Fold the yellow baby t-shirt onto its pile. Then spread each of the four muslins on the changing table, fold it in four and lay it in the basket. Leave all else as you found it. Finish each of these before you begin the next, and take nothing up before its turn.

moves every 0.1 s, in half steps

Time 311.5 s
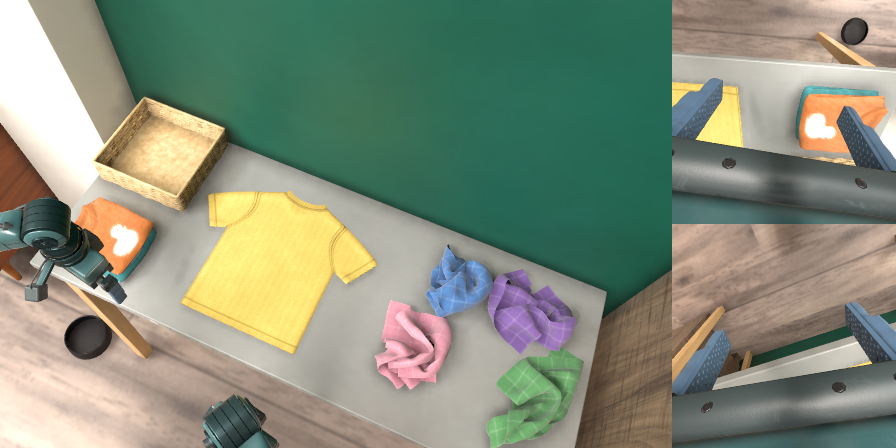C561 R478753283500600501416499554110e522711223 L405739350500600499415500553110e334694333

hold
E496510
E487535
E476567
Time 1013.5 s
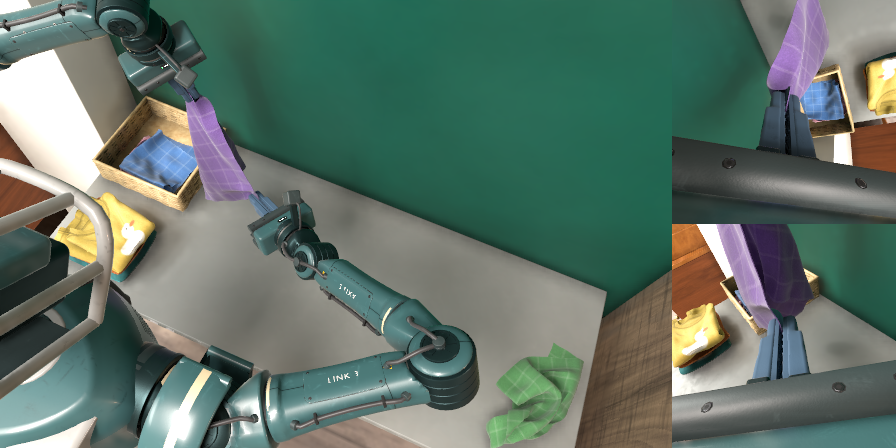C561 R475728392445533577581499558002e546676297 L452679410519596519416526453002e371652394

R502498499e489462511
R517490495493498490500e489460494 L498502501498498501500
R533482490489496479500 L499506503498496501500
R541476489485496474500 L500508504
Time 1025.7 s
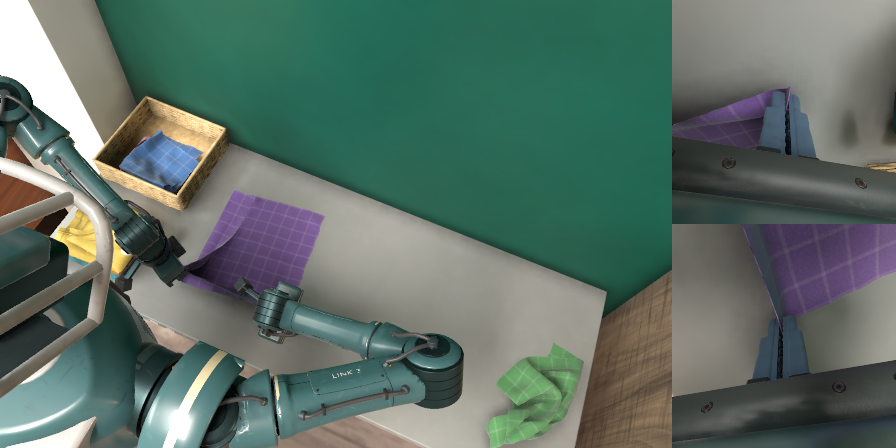C561 R492780351507595531536469588002e547696301 L432779372514599506439504579002e373685405

L497500499503532503500
L497500499503524503500
hold
L500500500500502500500
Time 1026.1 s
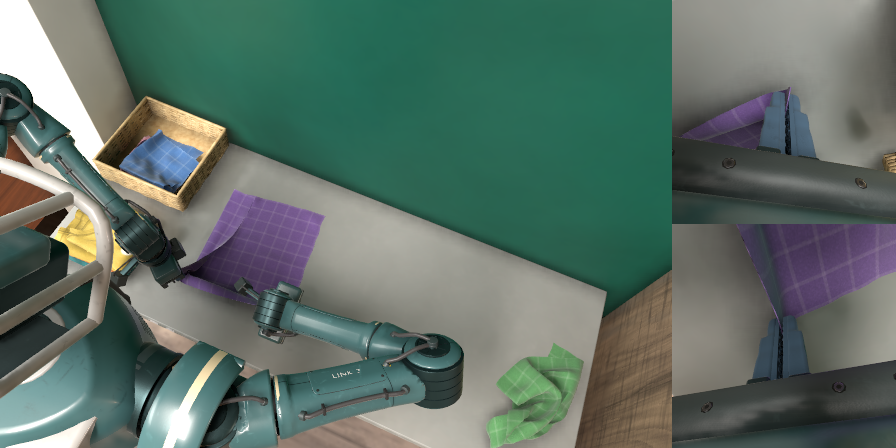C561 R492780351507595531536469588002e547696301 L431779372513599506450501587002e374683405

hold
L499500498
R499500498 L498500496498502501500
R498500496498500501500 L495502493496504502500
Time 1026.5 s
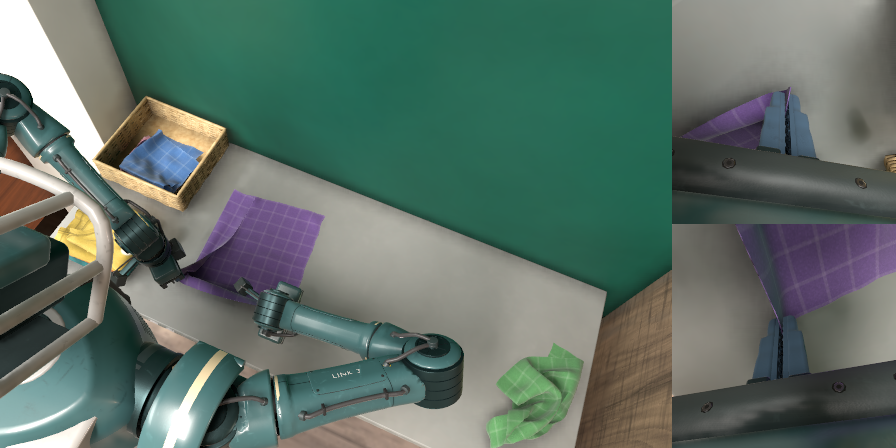C561 R491780351507595531536469588002e547696301 L431779371514599505451502587002e374683405

R498500494 L491504493496504502500
R498500496498500501500 L490504491496504502500
R498500494498500501510 L491504493499504503510
R500500496498500501506 L494504496499504503506
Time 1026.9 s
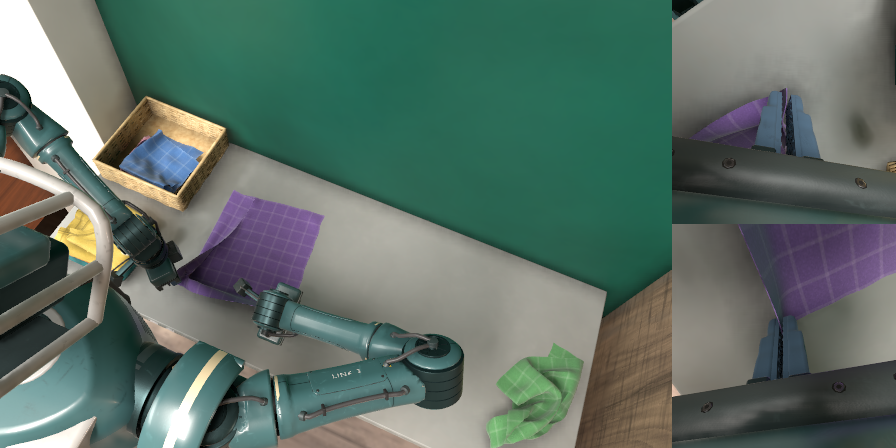C561 R491780350506595529537470588006e547696301 L429780369512599503454503589011e373683405

R500500496498500501512 L496502500501504502507
R498502496496500502500 L496502502501504502500e507494497
R498502494496500502507 L496502500502506504510e506492500
R497500488496500502500 L491500499502506504500e496500502
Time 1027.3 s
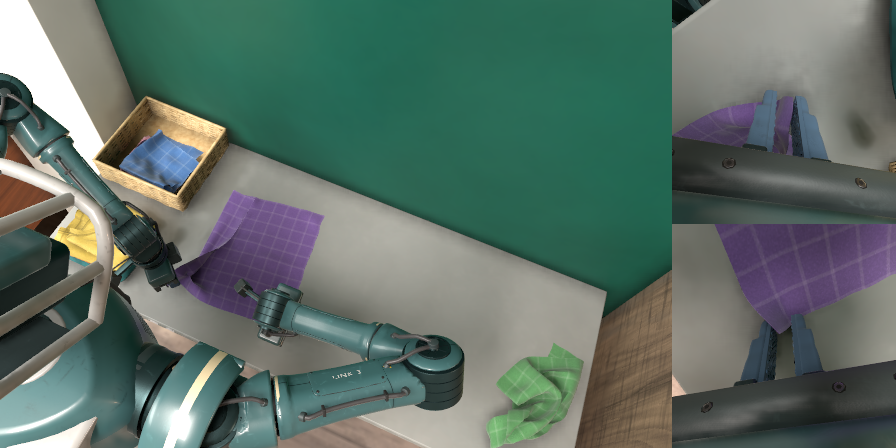C561 R491780349505596527537473589016e547696301 L428781369510599503457502590016e374683404

R494500481493500503500e501504491 L483500501499506503500e481510501
R490502472491500504500 L477500501497506503500e473508503
R490502472489500505500 L477500501498504505500e475510502
R492500475489500505500 L481500501500504504500e485506500
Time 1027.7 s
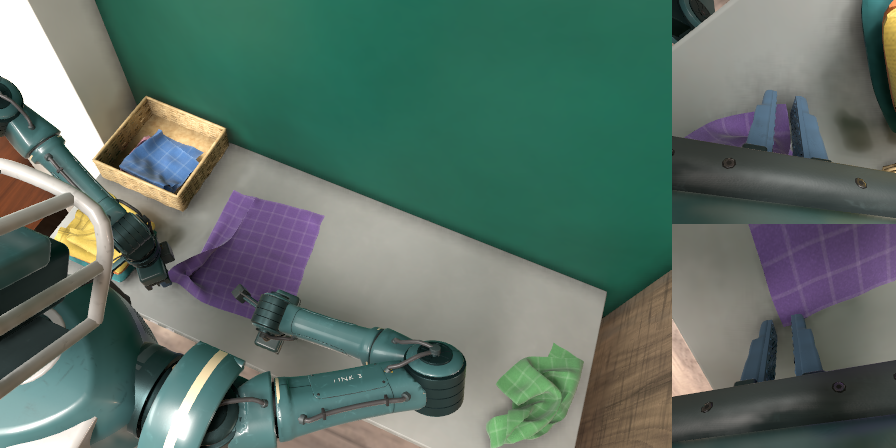C561 R489780343502598520538480591016e548697299 L424781370508600501460502592016e369684405

R496494484488498503507 L488496503500502504507e494492500
R500480494487498501500 L496478506500498504500
R506462504487500501510 L507458510502492506514
R512438512486502497500 L517434515503488507500
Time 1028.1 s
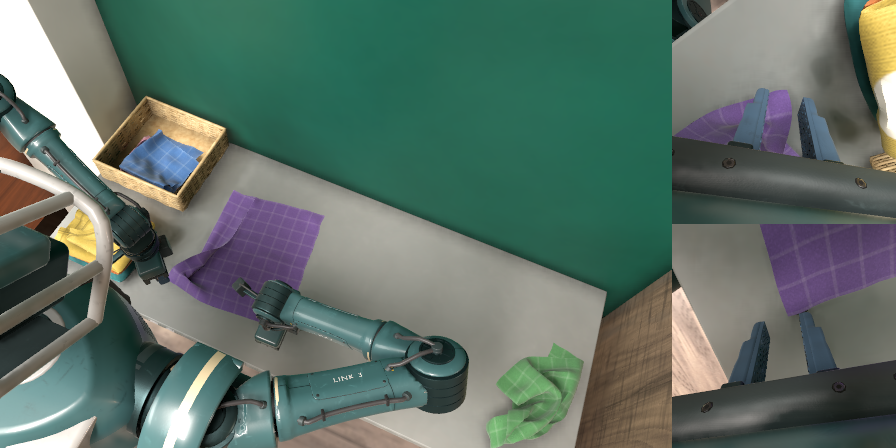C561 R489774343501599511538489592030e548693299 L424774371504600502457499590030e368680405

R513432514488500497500 L521428515502488506500
R506458508 L513456510502492504500
R502488504497500499500 L503486503
R500500500
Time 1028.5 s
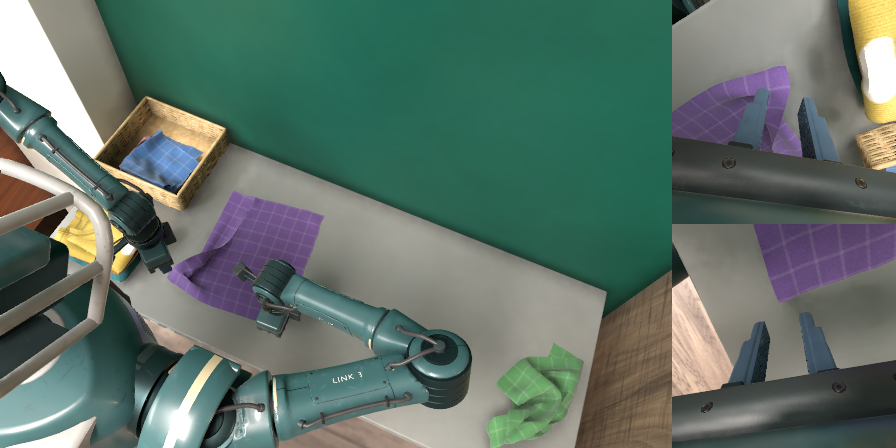C561 R490766344503600506537493593030e548688300 L426766373501600503453498588030e369674403

hold
hold
R506500519 L521502528498488501500
R514498538498500501503 L543502556497474499503
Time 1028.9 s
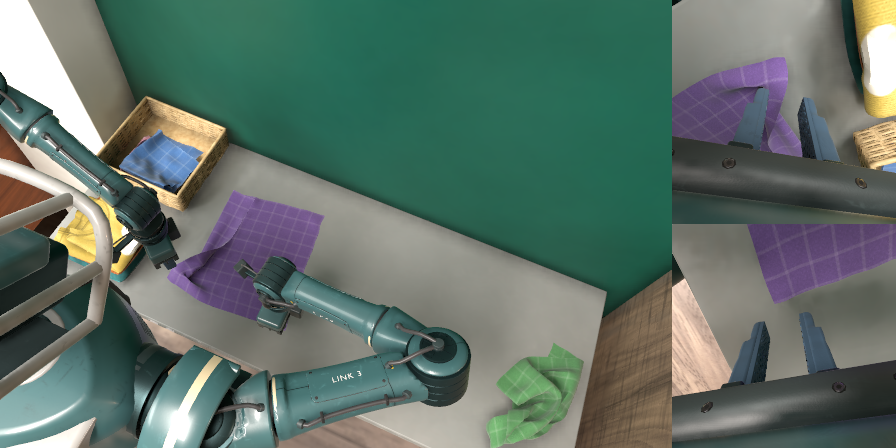C561 R491766347503600506537493593031e547688301 L429766377501600503448498585030e369674403

R515496546496500502500 L550500568497470499500e517506499
R514496544496500502500 L550498568497470499500
R515496541e492490523 L550498566500470500500
R516496543498500501500 L549500564500468500504
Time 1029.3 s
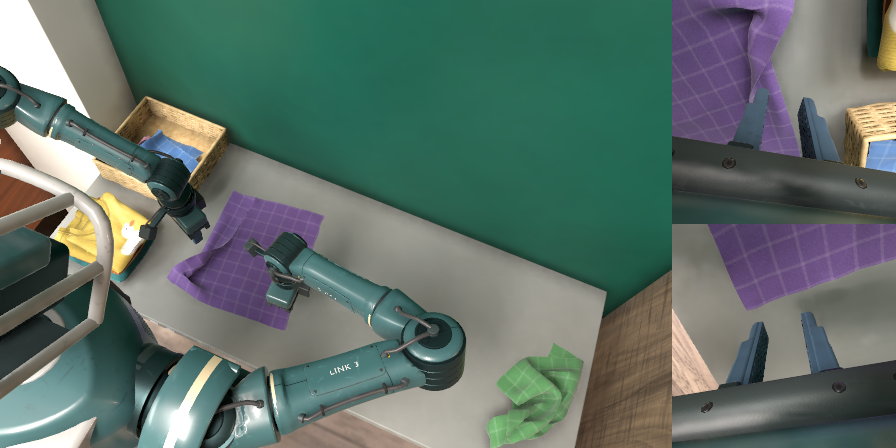C561 R495765356502600504537496593033e546687305 L440766392500600502429499571030e373677404

R514498544496500502500 L551500565499468498500
R514498544496500502503 L551500565497470499500
R514496544 L550500566498470501500
R516496543498500501500 L550500566500470500500e543514493
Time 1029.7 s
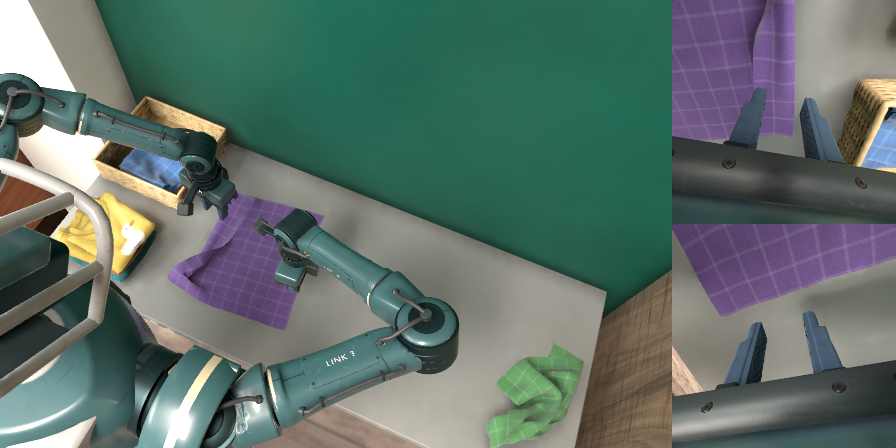C561 R498764366501600501537498593036e544686311 L451766406500600500415500552034e381681403

R514496544 L550500566500470500500e548516491
R513496540498500501500 L547500560500472500503e545522489
R508498525 L529500538500482500500e527516493
R503500507 L510500513e507504497
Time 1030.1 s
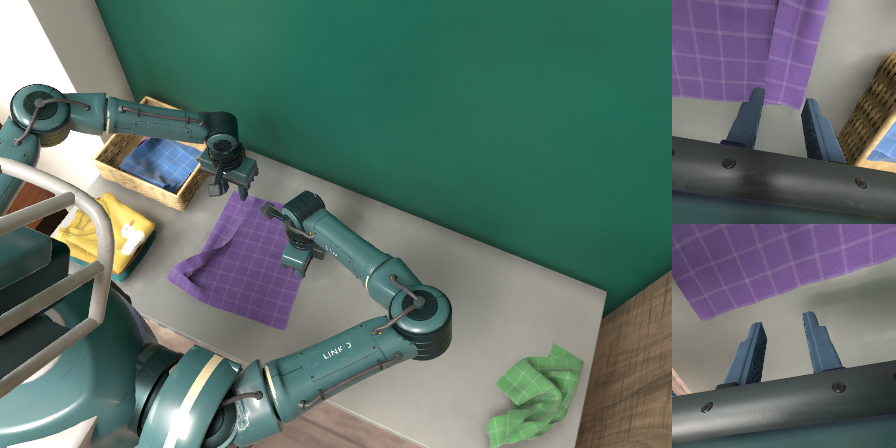C561 R500764373500600500537500593036e542686315 L458766416499600499407500538037e390685401

Le500498500
L500498500502500499500
hold
hold
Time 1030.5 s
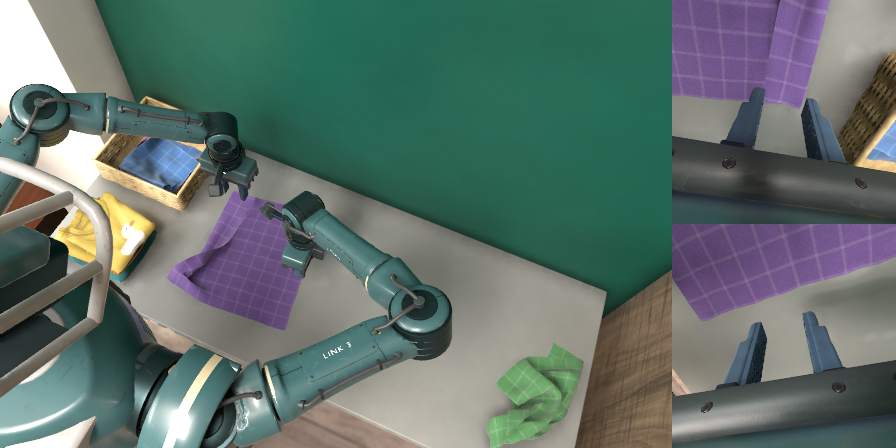C561 R500764373500600500537500593036e542686315 L458766416500600500407500537037e390685401

hold
R521500498500498500500 L506506474502500506485
R539500494500494500500 L513512449505500511474
R544500492500494500500 L517514438505500513500
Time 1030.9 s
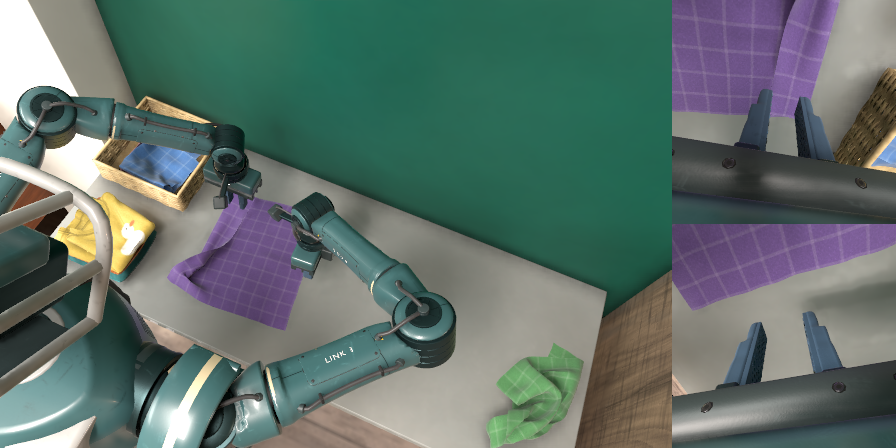C561 R505764372500600500535500594036e544686313 L460768409495600502407494537019e393685400

R538500493500494500500 L513516444505500513483
R531500496 L506522452505500511500
R525500498500496500500 L502524458504500509495e532500484
R519500499 L500524465503500507500
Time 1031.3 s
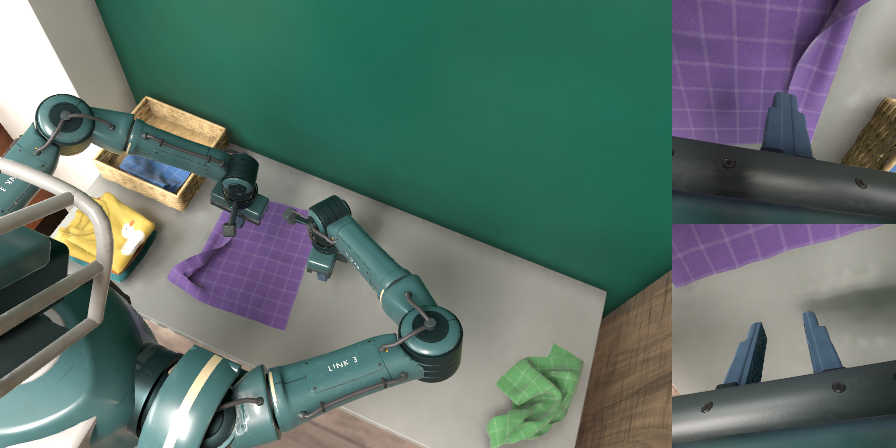C561 R512764371500600500532500595036e545687308 L462772399487599506408486537000e401685397

R512500497500498500500 L498526470503500507500
L494534474501500508500
L490540481502500506500
R500500500 L488540488502500504500
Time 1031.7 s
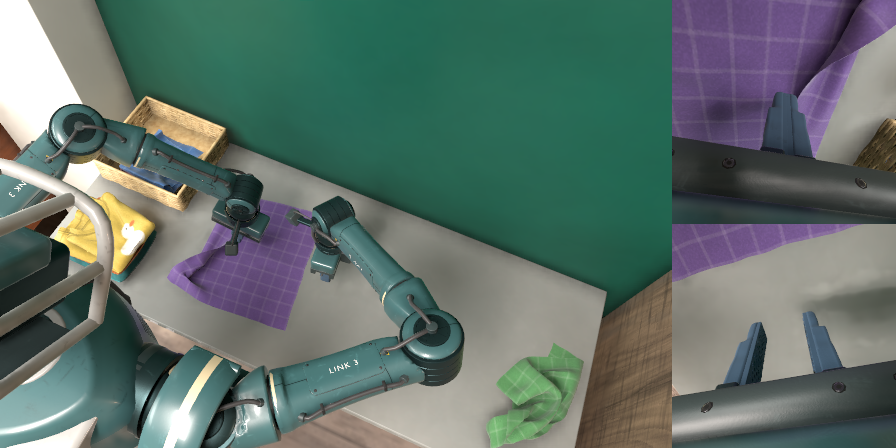C561 R513764371500600500531500595036e546687307 L460780394482598508409480537000e405688395

L486534493502500504500
L484518504
L482506510
L480500519
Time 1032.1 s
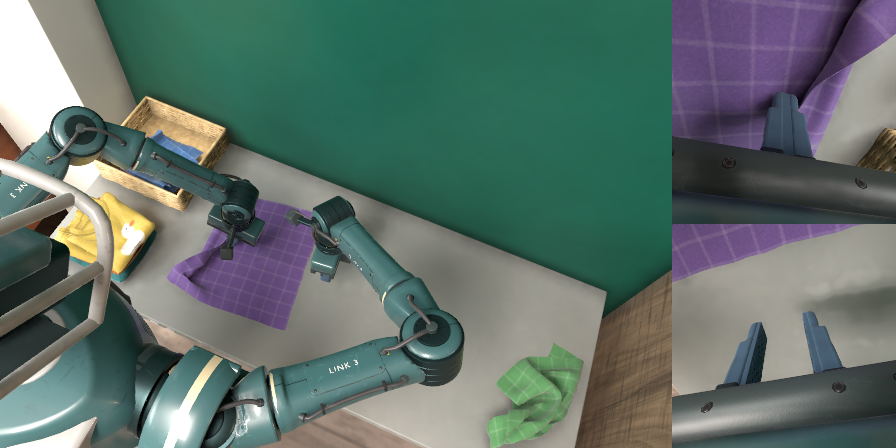C561 R513764371500600500531500595036e546687307 L457783395481598508409479537000e404690395

L478500525
L477500527
L477500527e480488509
Re498492505 L479498526e483492507
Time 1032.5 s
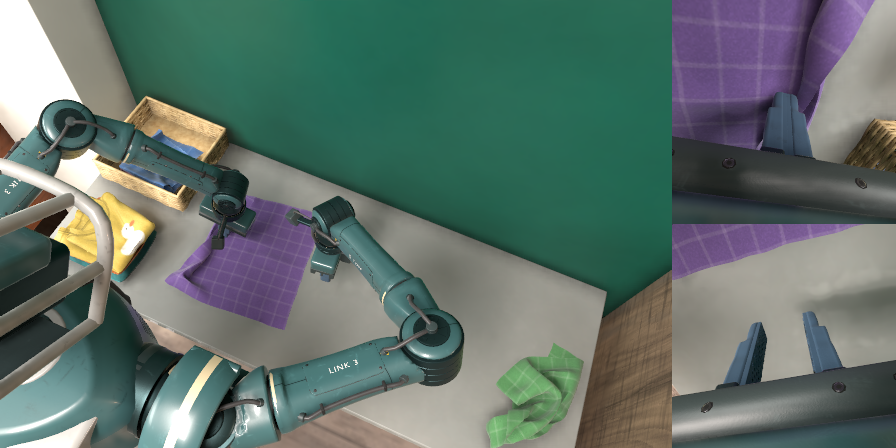C561 R513764371500600500531500595036e546687307 L452783401481598508409479537000e400689398

L480498526e482494508
L483500527
L484500529
L485498530
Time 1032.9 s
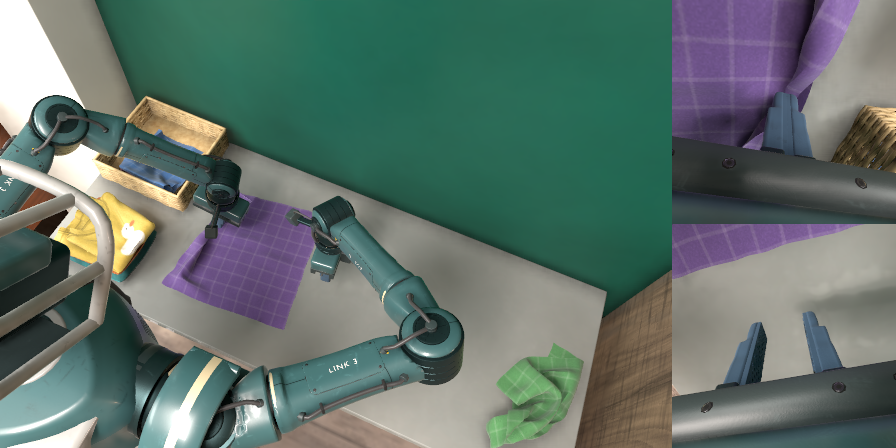C561 R513764371500600500531500595036e545686307 L448783407481598508409479537000e396689399

L485500532
L489500531
L491500530
L493498520
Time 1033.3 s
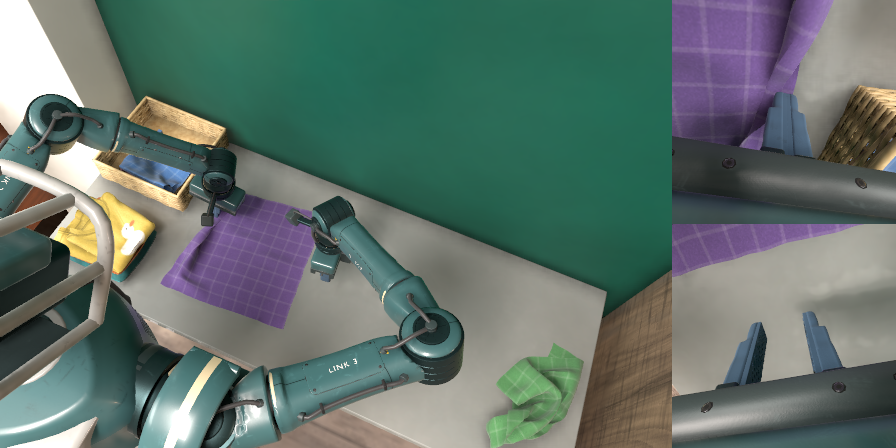C561 R513764371500600500531500595036e545686307 L445783414481598508409479537000e393690401

hold
hold
hold
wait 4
L500504500
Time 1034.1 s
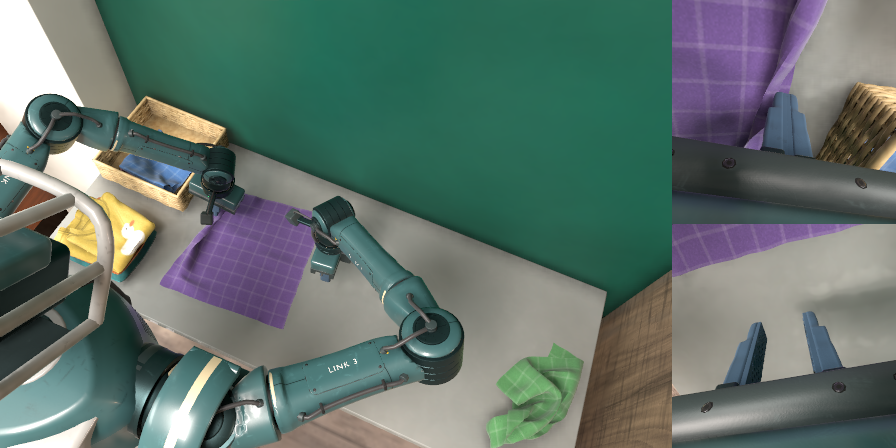C561 R513764371500600500531500595036e545686307 L445783414481598508409479537000e393690401

L498506501
L494506502
L491502504
L488502507501500502500
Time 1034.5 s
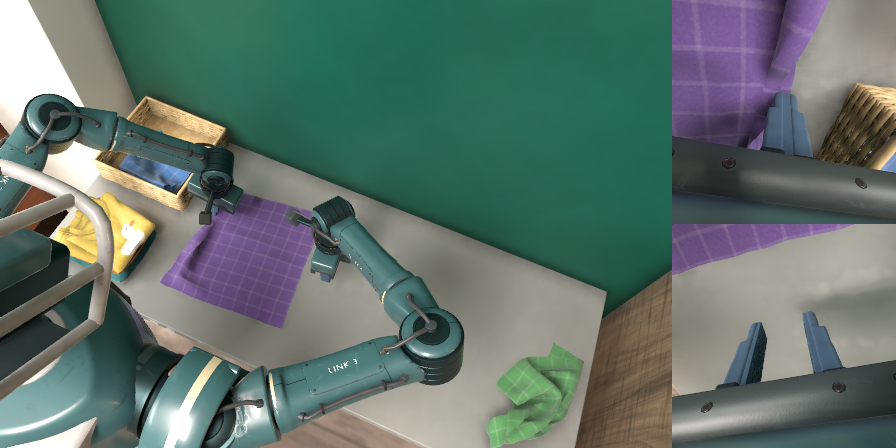C561 R513764371500600500531500595036e545686307 L444784414481598508409479537000e392690401

L485504511
L481504512501500502500
L479504513502500504500
L481504512e489508505
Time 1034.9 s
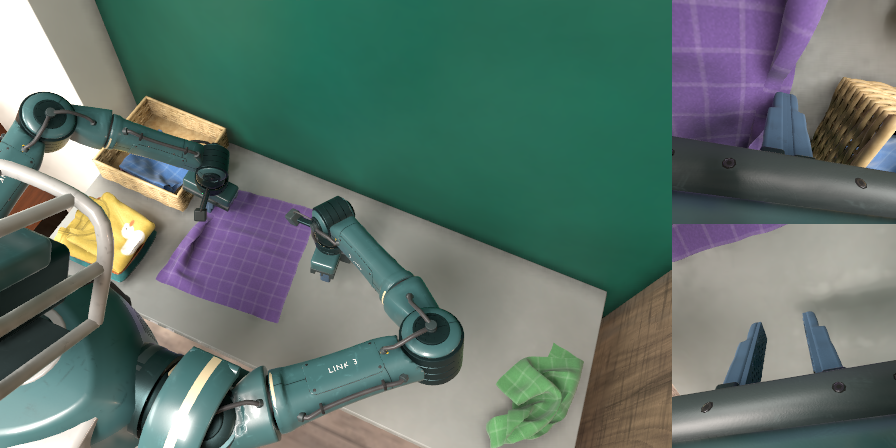C561 R513764371500600500531500595036e545686307 L441784417479597509410477537000e390690402

L483504511e485514506
L486504508501500502500e489512505
L490502507
L494488502
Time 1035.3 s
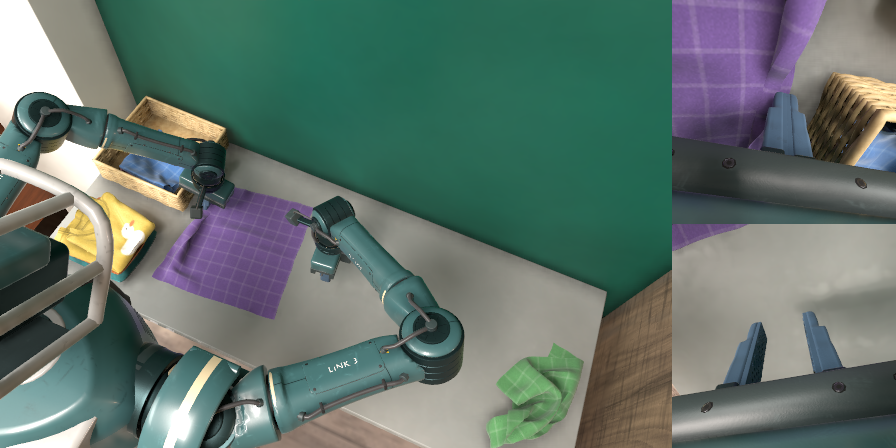C561 R513764371500600500531500595036e545686307 L438783418478597509410476537000e387691403

L498468496499500498500
L503444492498500496500
L504434490498500496500
L503456492
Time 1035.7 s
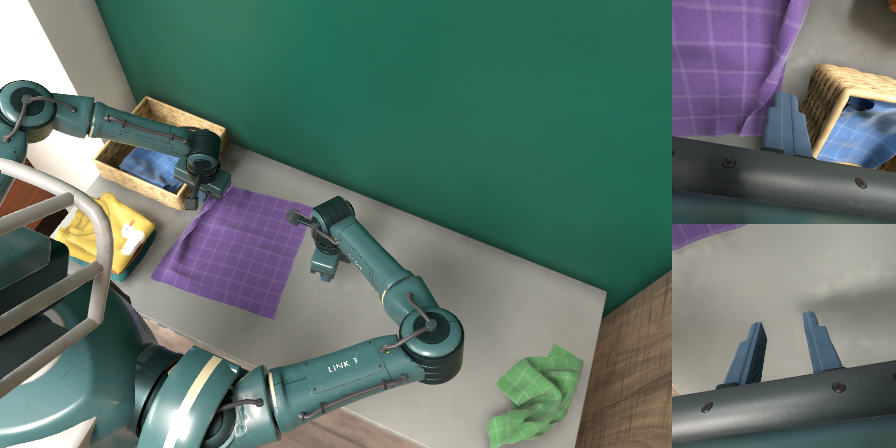C561 R513764371500600500531500595036e545686307 L439772417481598509409479537000e384685403

L501484497
hold
hold
R479506528502498504497 L509502505498500496511
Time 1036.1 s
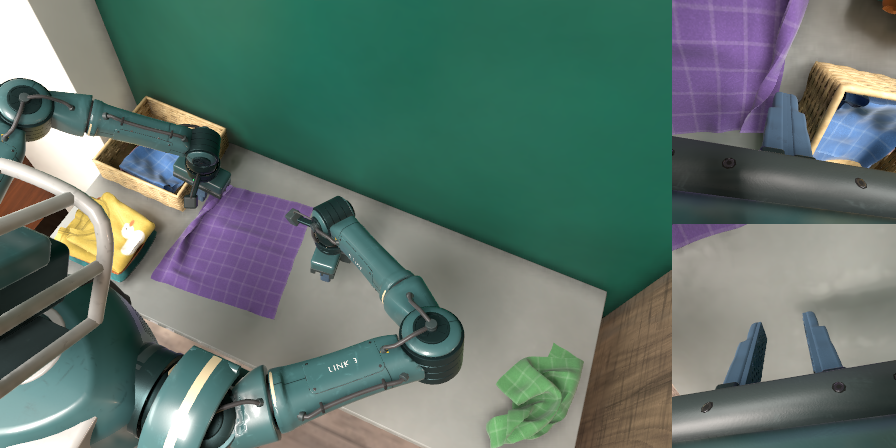C561 R512764371500600500531500595036e545686307 L439771416481598508409479537000e383684403

R461510556503496507500 L516502513498500494519
R456514564504496509497 L520502516495500493500
R458516561504498509497 L518502512498500494519e508506499
R463518552503498507500 L515502511498500496500e510504498
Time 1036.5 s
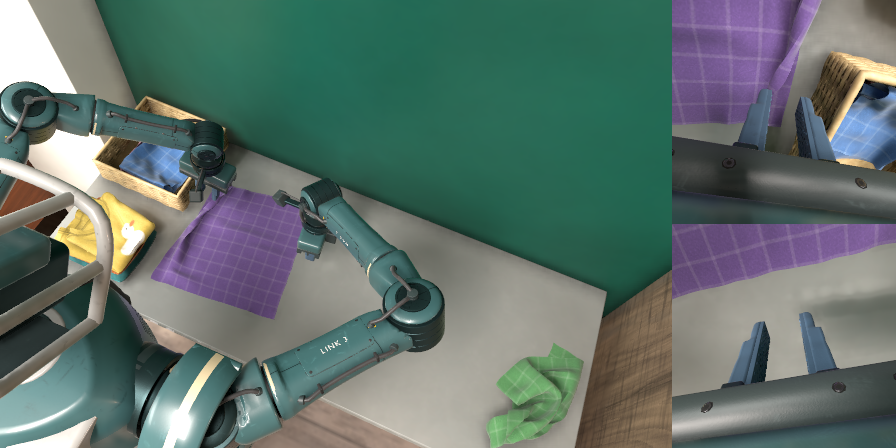C561 R503767385493600503529500596030e541689319 L443772419485599506409484537026e384686403

R467518546502498506500 L513504510498500496503e508506499
R473520540503498503500 L510504509e504504498
R477522533 L509506505499500498500
R480526526 L506514504
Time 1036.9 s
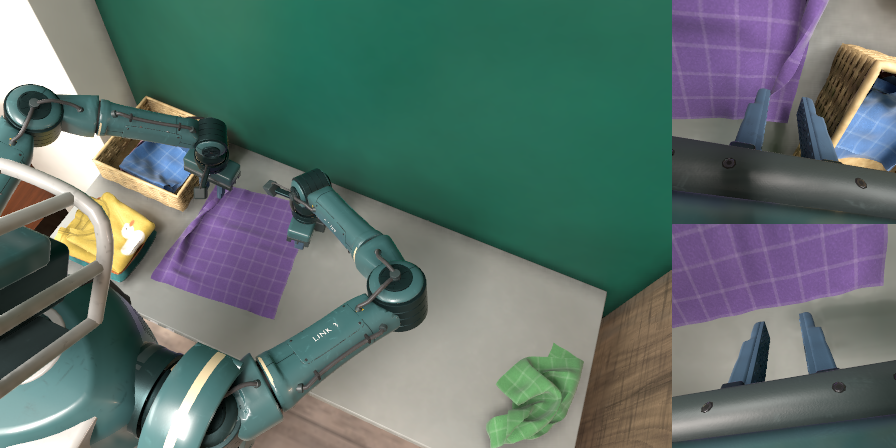C561 R497772393491600504528499596030e536692327 L445773421487599505408486537028e386687403

R483530522 L505524502
R486534519 L503532503
R487536516 L503536503
R492530512499500498500 L502532504
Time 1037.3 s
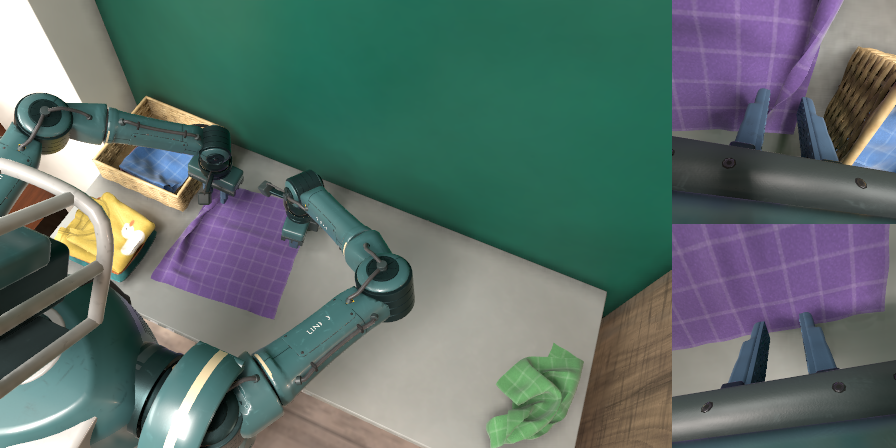C561 R494779397491600503528499596030e532696332 L446780422487599505408486537028e388691402

R494524507 L502522504501500497496
R497516503 L500512500
R500510500499500498500 L500504500500500500490
R500506500
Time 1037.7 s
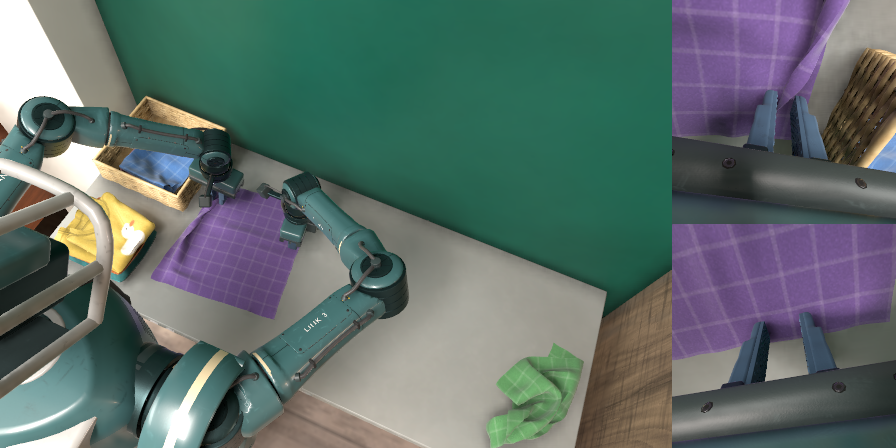C561 R494782397492600503528499596030e530698334 L446782422487599505408486537014e388694402

R500504500 L498500501500500500492
R500504500499500498500
L499500503
R500506500 L501500502500500500495
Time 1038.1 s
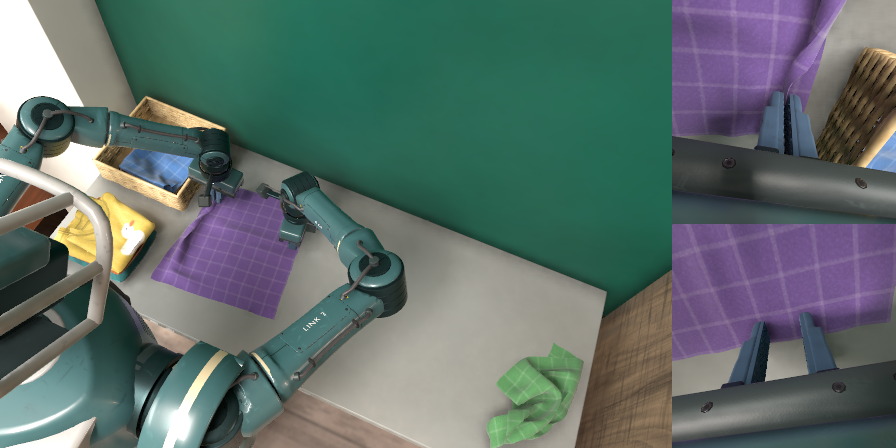C561 R494782397493600502528500596031e530698335 L446782422487599505408486537002e388694402

L500500500
L500498500
L501494502
hold
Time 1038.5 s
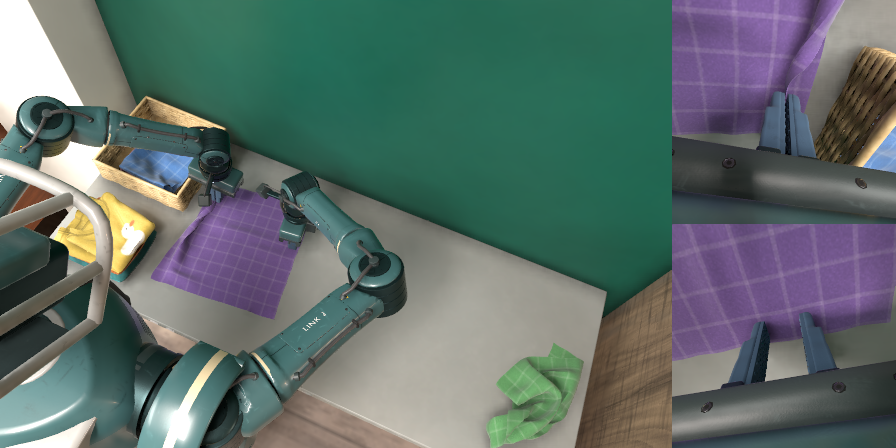C561 R494782397493600502528500596031e529698335 L446781422488599505408486537002e388693402

hold
hold
R507506497 L498498501
R512506493499502498500 L498494501499500498500
R518504490 L498492501
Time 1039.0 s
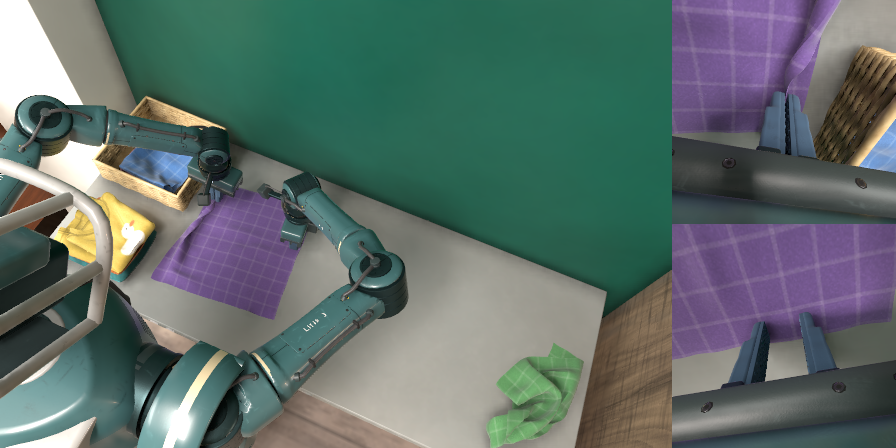C561 R495782397494600502528499596030e530698335 L446781422488599505408487537002e387693403

R518504490 L498494501498500496500
R518504492499502498500 L498496501
R516504491 L498498501498500496500
R518504490 L500500500
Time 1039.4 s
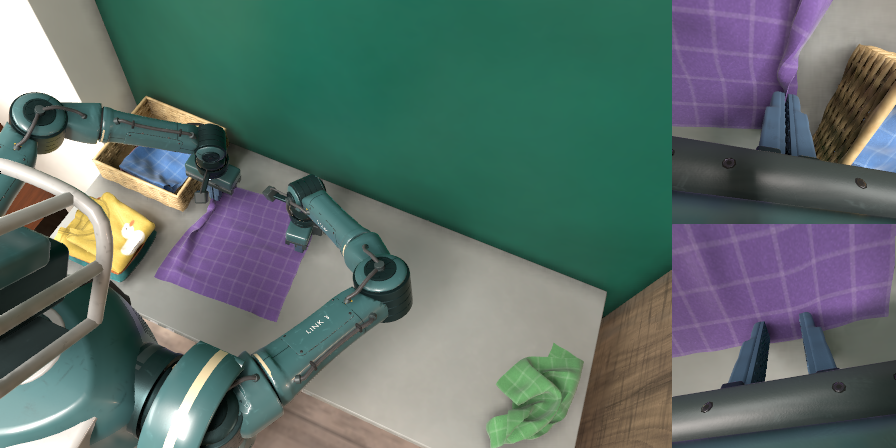C561 R498782395495600502529499596030e532698333 L445779422490599504408489537002e385692403

R518504490499500498500 L500500500498500496500
R518504492499502498500 L502502499498500496500
R516504491 L501502502498500496500
R516504491 L503502501496500495500e496498502
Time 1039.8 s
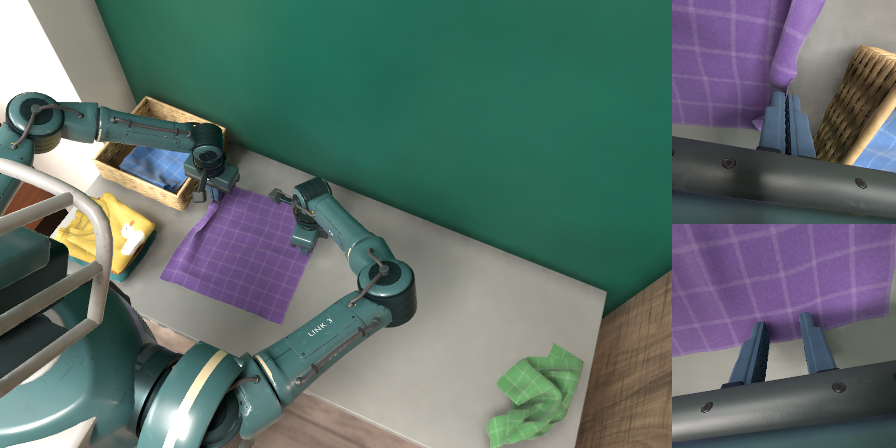C561 R501782394496600502530499595030e533698331 L445780422493600503408492537002e384692403

R516504491499500498500 L500504500498500494500
R516504491499502498500 L500504500498500496500
R516504491 L500506500498500496500
hold
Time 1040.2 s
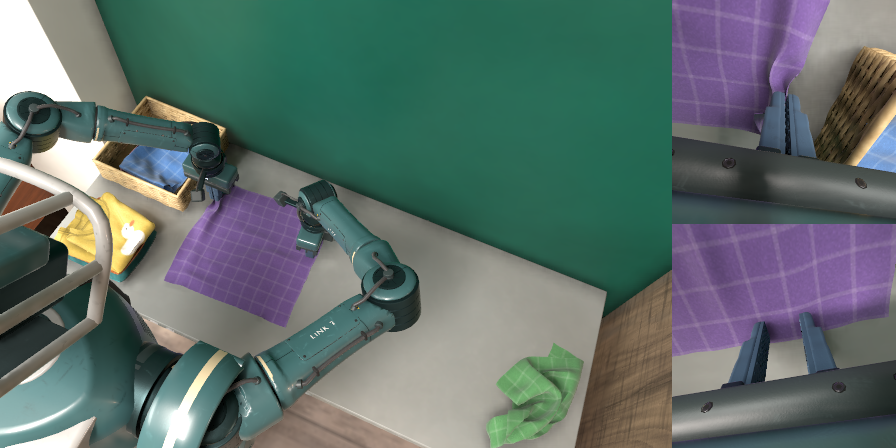C561 R504782392496600502531499595030e535697329 L445780422496600502407496537002e383692404

L500502500499500498500
hold
hold
R509504496 L500502500501500502500
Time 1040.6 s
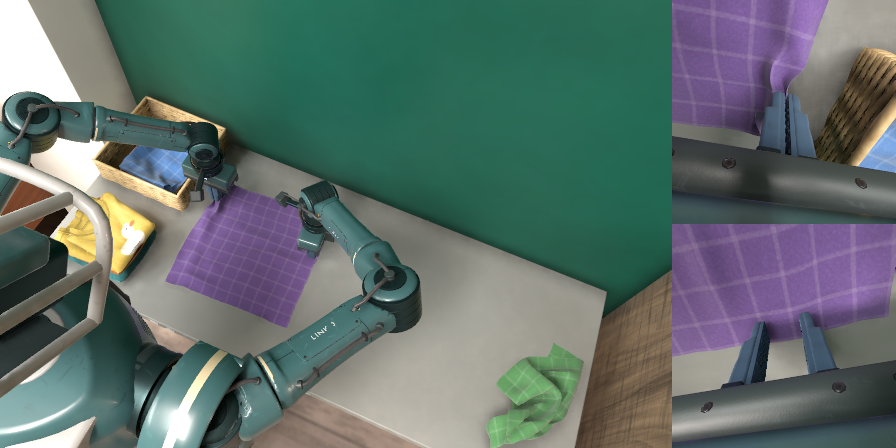C561 R505782392497600502531499595030e535697329 L445781422497600501407497537002e382693404

R516504491500502500500 L500504500502500504500
R518504490 L501506502502500504500
R515504494499502498500 L501504502502500504510
R509504496 L500504500502500506506
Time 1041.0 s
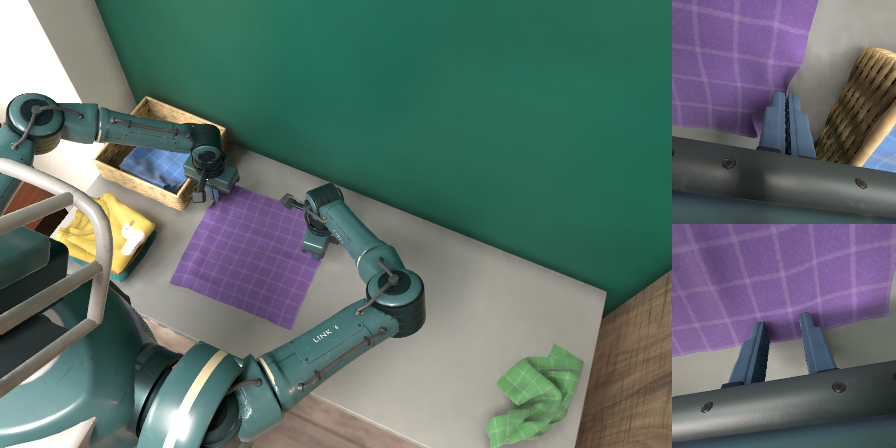C561 R508782391497600502532499595031e536697327 L445782423494600502407494537004e384693403

R507504497 L500504500502500506508
R507504497 L499504503502500504500
R507504497 L498504505502500504500
R507504495 L499504507502500506500
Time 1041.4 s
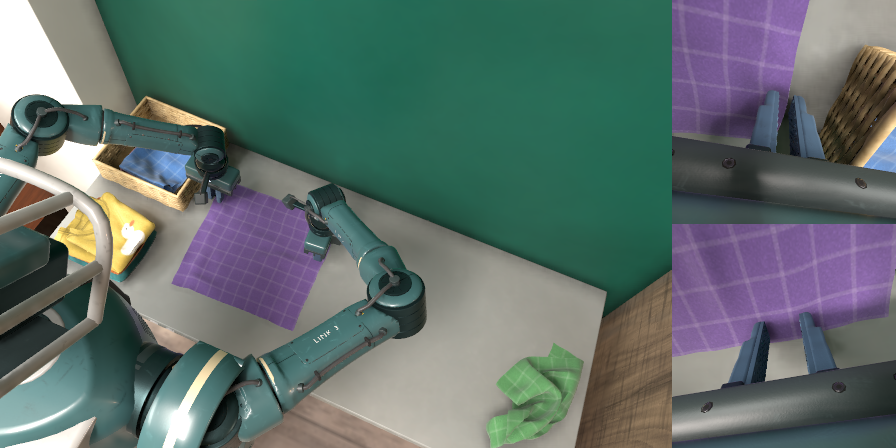C561 R509782390497600502533499595031e536697326 L445782423491600504408490537012e386693403

R507504495498502501500 L502504510502500506500
R508504494 L502502514502500506500
R508504494499502498500 L501502517502500506500
R508504494 L501502519502500506500
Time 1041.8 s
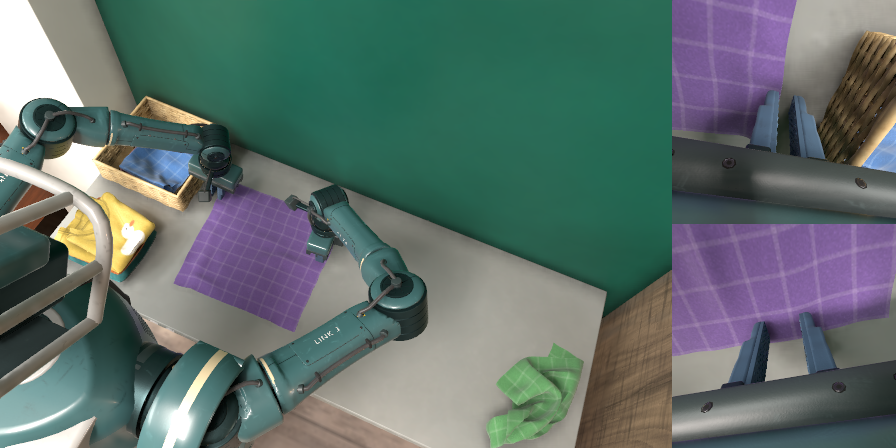C561 R510783390497600501534500594031e537697326 L445783426487599506408485537012e389695402

R507504497499502498500 L500500520502500506503
R507502497 L496500521503500507500
R507502495 L491500521504500509496
R505504496 L490500517504500509500
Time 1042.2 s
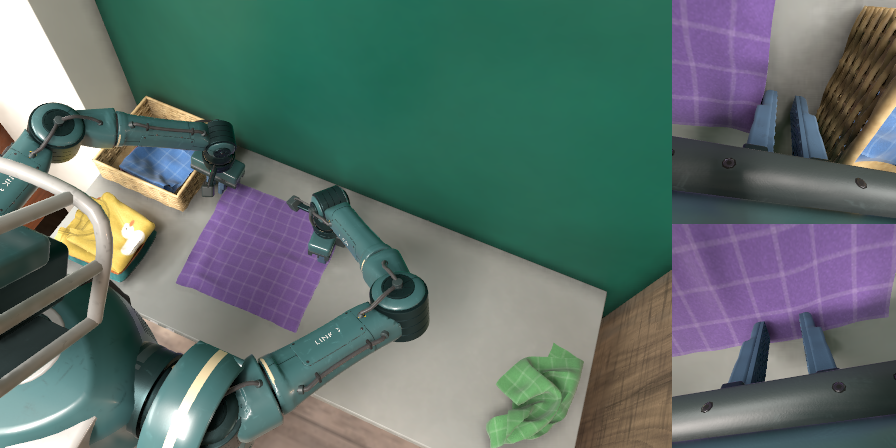C561 R511783389498600501535500594031e537697325 L444783430481598508409480537015e392696401

R505500496 L491498515503500507500
R503490497 L494486507499506503503
R500476496499500498506 L498468496497514499510
R498456494e505490496 L502444488493522494500e473456509
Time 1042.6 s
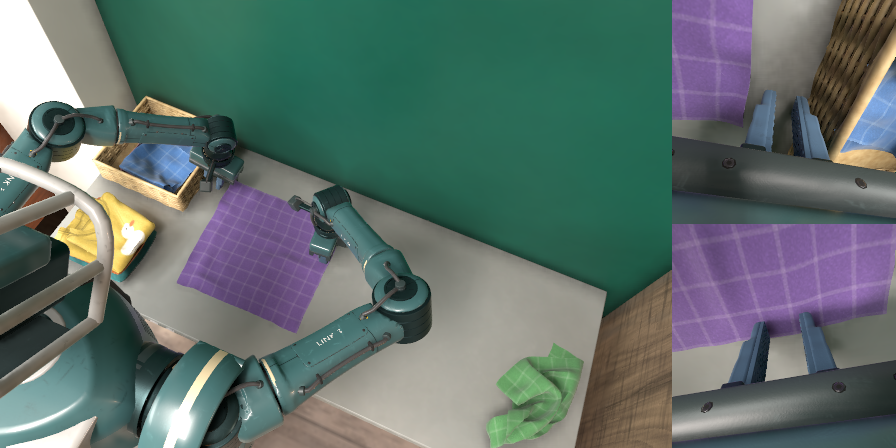C561 R512780388499600501535500594034e538695324 L443780432479597509412477541020e391694401

R497446493499500498500e505466491 L502430484491526493500e465450508
R498462494499500498500 L502452488493516494500e476468506
hold
hold
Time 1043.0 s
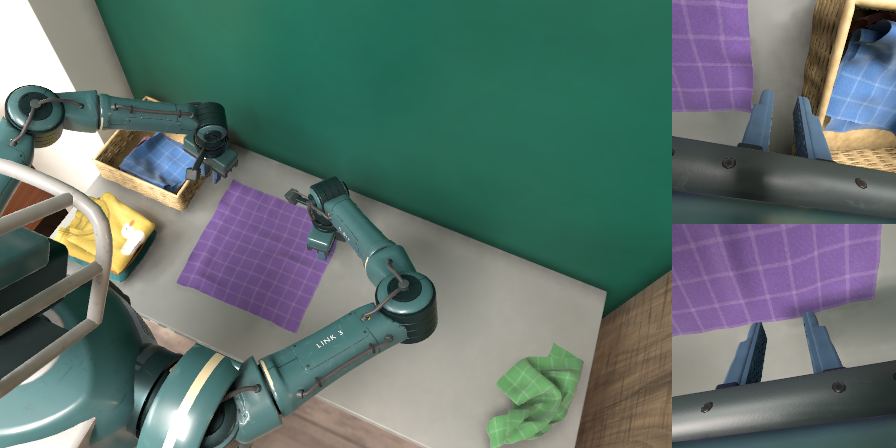C561 R511772387500600500534500594037e539690323 L443770429484599506416483552020e387687403

hold
hold
hold
R498500494 L503498486497514499503
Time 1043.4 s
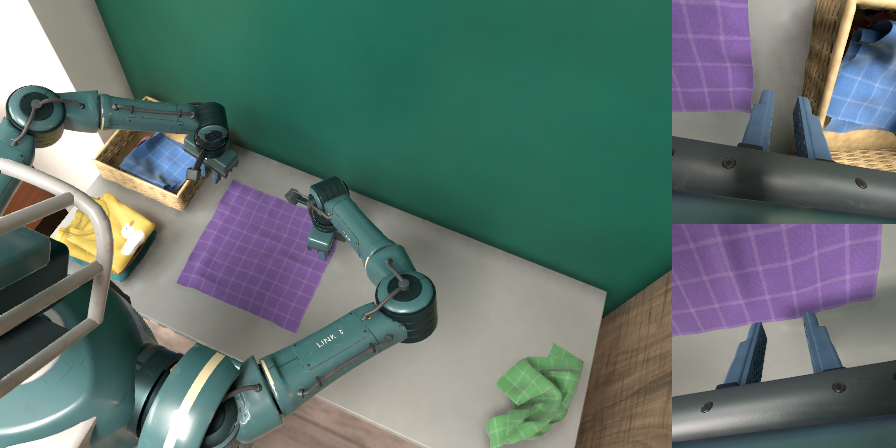C561 R511773387500600500534500594037e539691323 L443770429484599506417483553020e387687403

R495500489500502500500 L505494472494528496504
R495500487 L506494467494534496500
R495502489500502500500 L506496467494534496500
R495502489500502500500 L505498470494532496500
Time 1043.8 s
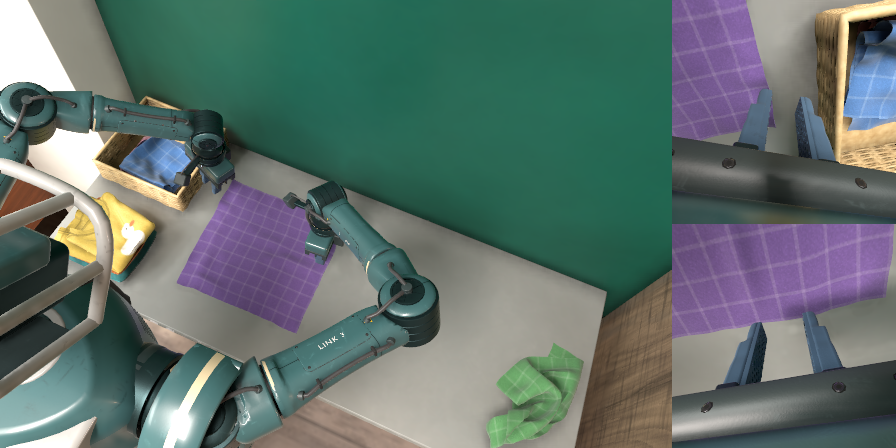C561 R510773384500600500536500593037e540690321 L445769422489599505432489573024e384686403

R495502489500504500500 L505498472494532496504
R496502491 L504498472494532496500
R494502492 L502500473495530498500e494492500
R494502492 L501500476495530498500
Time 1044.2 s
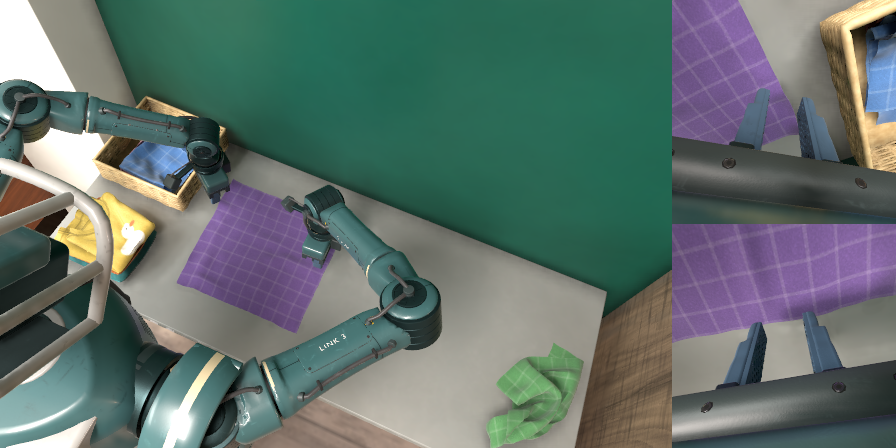C561 R509773382500600500537500593037e540690320 L445769416492600503451493587028e381685404

R496500491 L501500476497530497503
R496500491 L499502477497530497500
R497502493 L498502479497532497500
R497502493 L497502482497530497500
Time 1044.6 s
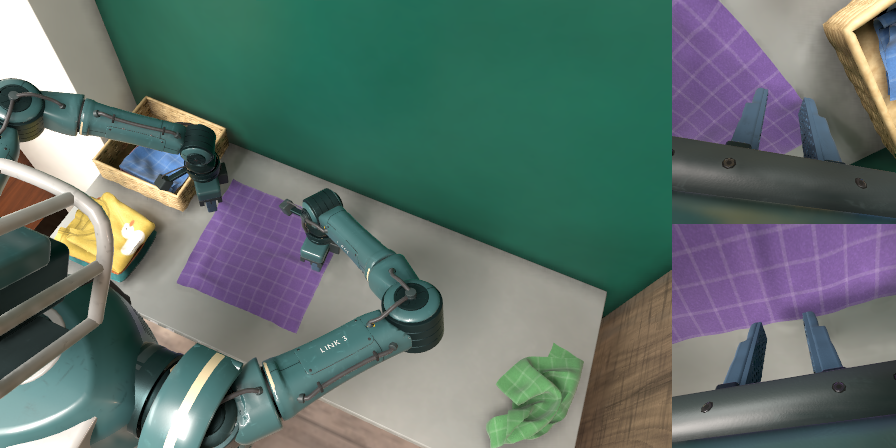C561 R508774381500600500537500593037e541690319 L445769411495600502473497596031e379685404

R497502493 L499504481497530497500
R497502493 L499506481497530499500
R497502493 L497508482499530498503
R497502493 L497508482499530498500e494498500
